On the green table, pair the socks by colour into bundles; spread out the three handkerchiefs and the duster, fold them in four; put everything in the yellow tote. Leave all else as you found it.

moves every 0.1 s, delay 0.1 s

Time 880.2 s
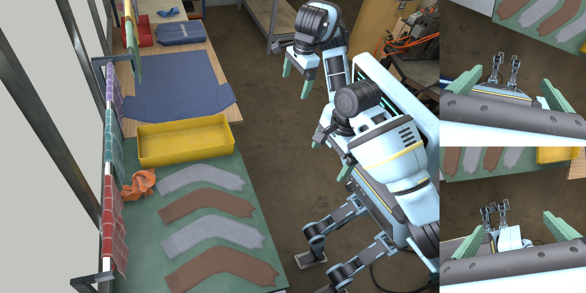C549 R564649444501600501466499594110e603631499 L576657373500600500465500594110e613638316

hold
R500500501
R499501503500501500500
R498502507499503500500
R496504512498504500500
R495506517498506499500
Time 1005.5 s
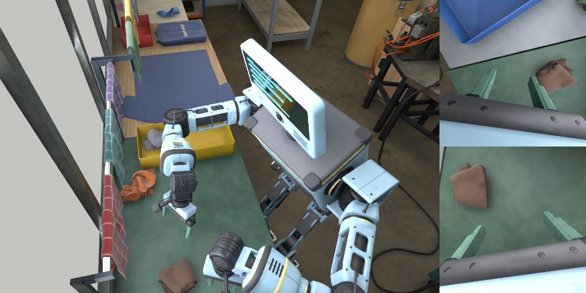C549 R468744369484597483425500566110e463700452 L507738318498600491402500522061e580697294

R504508470498504501500 L518495500496517502500
R504508470498504501500 L517495500496516502500
R504509471498504502500 L517495501496516502500
R504510471499504502500 L516495502496517502500
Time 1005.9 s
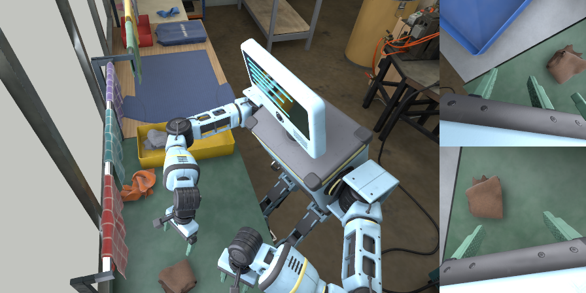C549 R469746356481596481429500571110e468702440 L515736318491599486411499546057e589697291

R504509473499503502500 L515496502496516502497
R505508477498503501500 L512497502497513502500
R504507482498502501500 L509497502498510501500
R502505487499502501500 L506498502498508501500
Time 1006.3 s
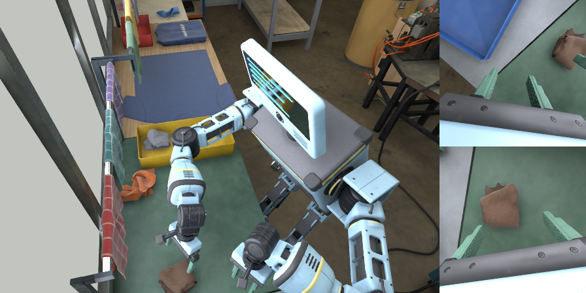C549 R472751342478596480434500575110e474703429 L522733319483597483426499568054e596696289

L503499501
R501501498
hold
hold
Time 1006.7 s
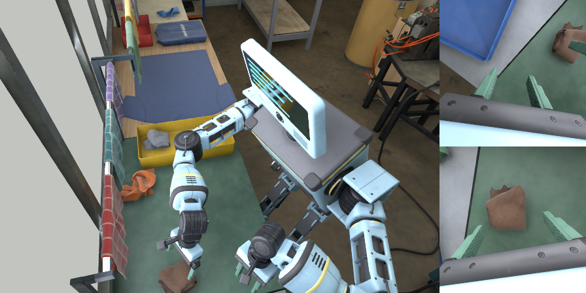C549 R473752339477595480435500576110e476703426 L524733319481597482432500573054e599696289

R499503497500501500500
R499508494501503499500
R500513490501506499500
R500517489501507499500
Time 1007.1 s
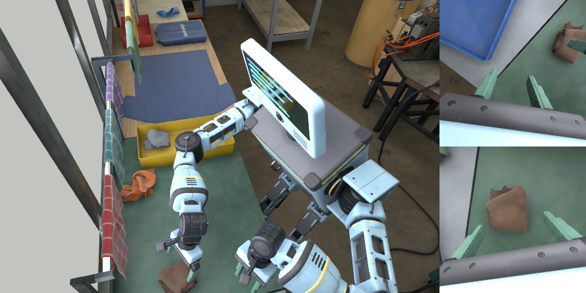C549 R472754338477595481437500577110e477704425 L524733319481597482431500573054e599696289

R500521492501506498500
R499523496501506498500
R499523498501504499500
R500522498
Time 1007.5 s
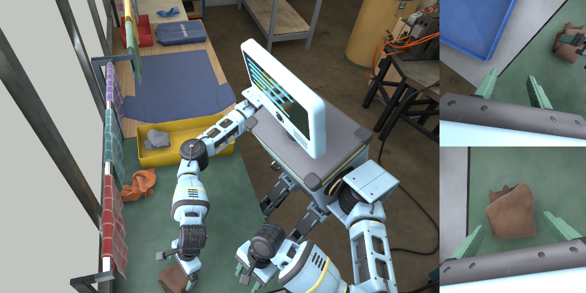C549 R472762334477596485445500583110e482708419 L524733319481597482431500573054e599696289

R500517499500501499500
R500512500
R500506500
R500502500
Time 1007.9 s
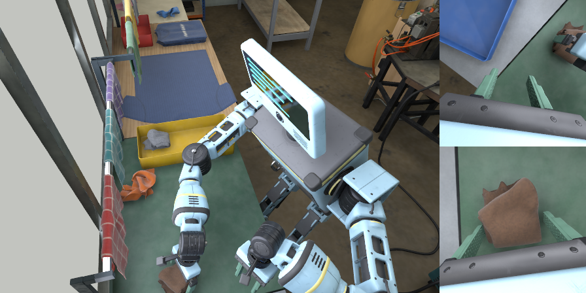C549 R472770334479597486447500585110e484712418 L524733319481597482431500573054e599696289

hold
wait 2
R499501500
hold
R500502500
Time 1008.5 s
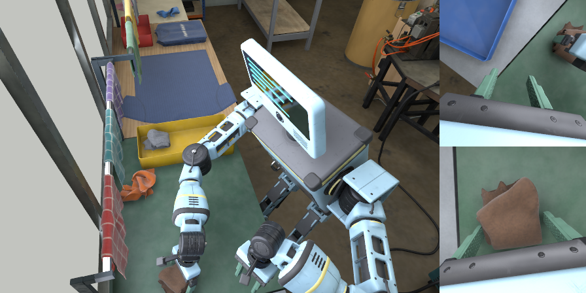C549 R472771334478597486447500584110e484712418 L524733319481597482431500573054e599696289

R500502500
R500502500
R500502500
R500502499
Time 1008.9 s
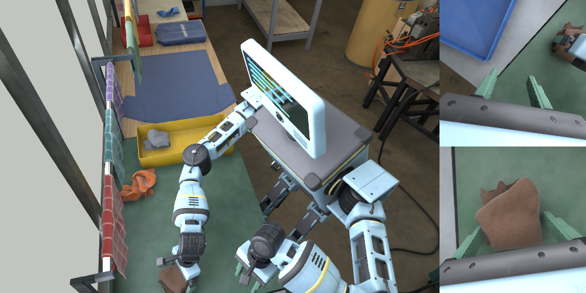C549 R472772334478597486446500584110e484712418 L524733319481597482431500573054e599696289

R499501499500500500487
hold
R500500500
R500501500
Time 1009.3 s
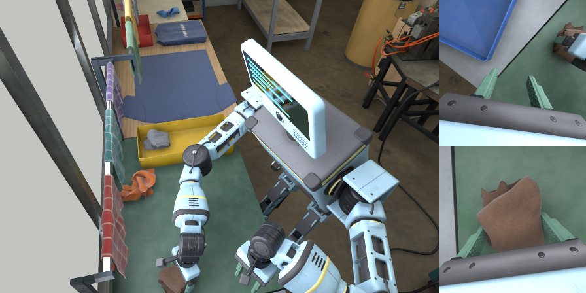C549 R472772334478597486446500584097e484713418 L524733319481597482431500573054e599696289

hold
R500502500
R500502500
R499502500
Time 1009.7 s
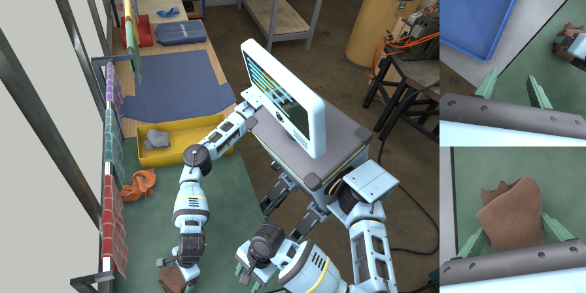C549 R472773334478597486446500584097e484713418 L524733319481597482431500573054e599696289

R499502500
hold
R500502500
hold
hold
L500500500
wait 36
R500502500501500500490
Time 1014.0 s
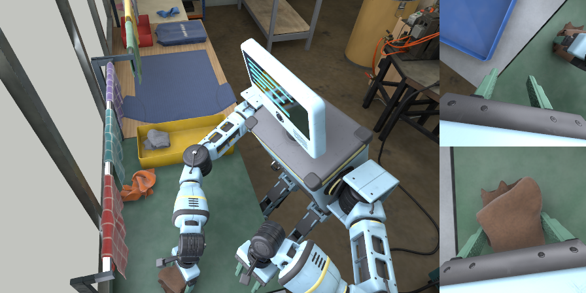C549 R472773333479597486446501584097e484713418 L524733319481597482431500573054e599696289

R500502500501500500490
R499502500501500501490
R499502501501500501495
hold
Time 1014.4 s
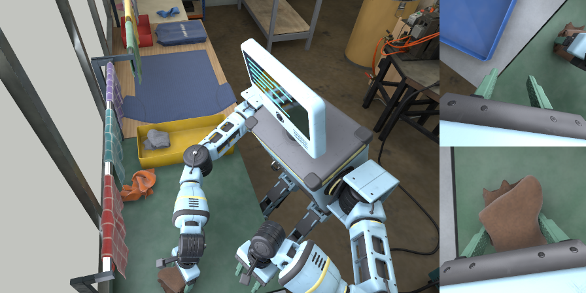C549 R472773333478597486446500584082e485713418 L524733319481597482431500573054e599696289

hold
R500502501501500500490
R499502501501500500490
R499502501500500500496
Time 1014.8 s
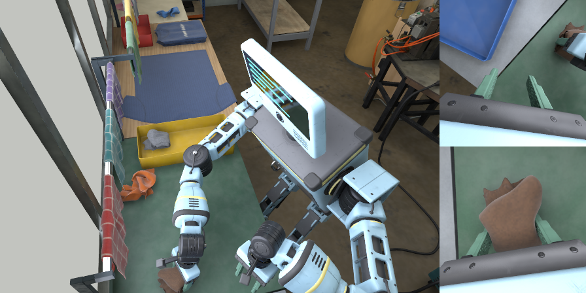C549 R472773333479597486446500584072e485713418 L524733319481597482431500573054e599696289

hold
hold
hold
R500502501501500501490
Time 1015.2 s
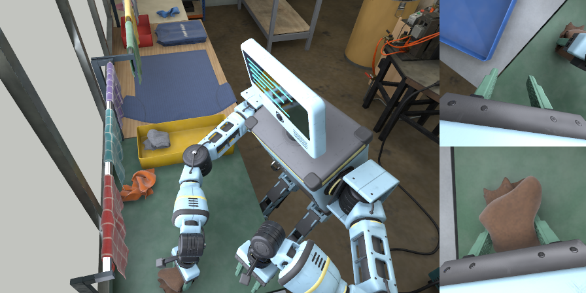C549 R472773333479597485446501584068e484713418 L524733319481597482431500573054e599696289

R500502501501500501490
R500503501501500500496
hold
R500502501
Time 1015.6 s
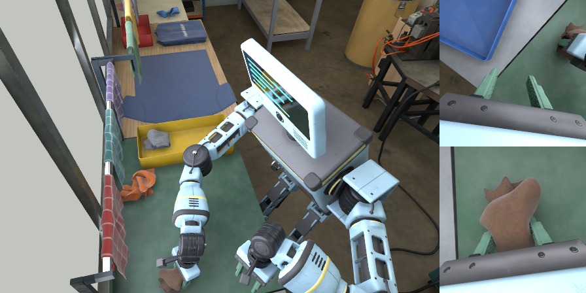C549 R472773333478597485446501584055e484713418 L524733319481597482431500573054e599696289

hold
R499502501501500500490
R499502501501500500490
R500502500501500500496
R500502500
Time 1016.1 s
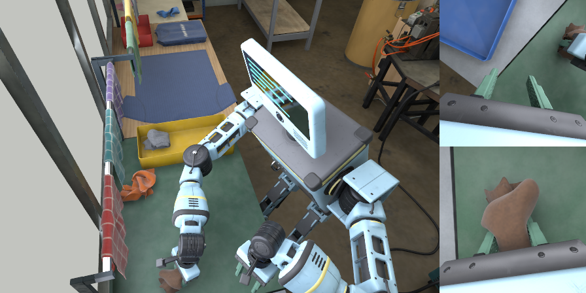C549 R472773333479597486446500584045e484713418 L524733319481597482431500573054e599696289

hold
hold
R500502501500500500490
R500502501500500500490
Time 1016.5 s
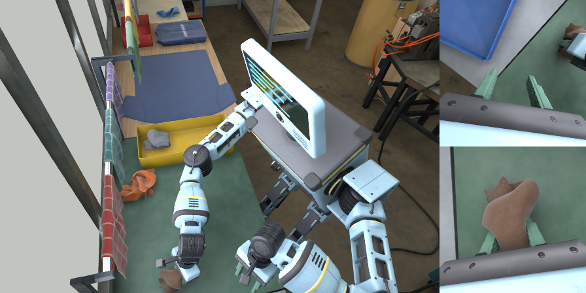C549 R472773333479597486446500584035e485713418 L524733319481597482431500573054e599696289

R499502501500500500494
hold
hold
hold
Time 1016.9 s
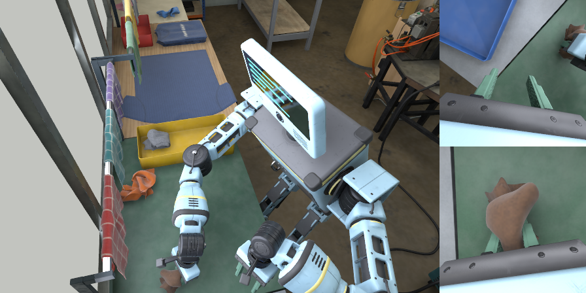C549 R472773333479597485446501584028e484713418 L524733319481597482431500573054e599696289

R500502500501500500490
R500503500501500500490
R500502501501500500490
R500502501500500500490
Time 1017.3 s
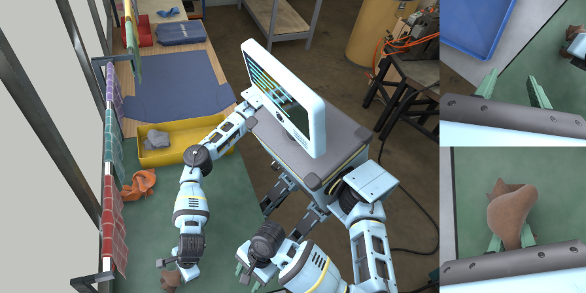C549 R472773333479597486446500584023e485713418 L524733319481597482431500573054e599696289

hold
hold
R499502500501500500490
hold
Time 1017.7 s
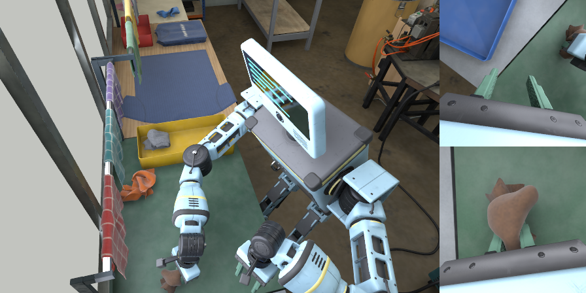C549 R472773333479597486446501584020e484713418 L524733319481597482431500573054e599696289

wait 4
R500502501
hold
hold
hold
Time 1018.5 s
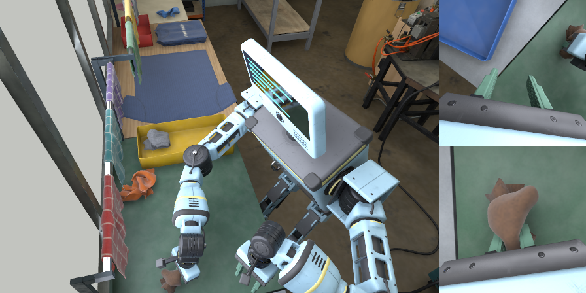C549 R472773333479597486446500584020e484713418 L524733319481597482431500573054e599696289

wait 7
R500493502
R500485503500501500500
R501474506500502500500
R502467509
R501467513501501499500
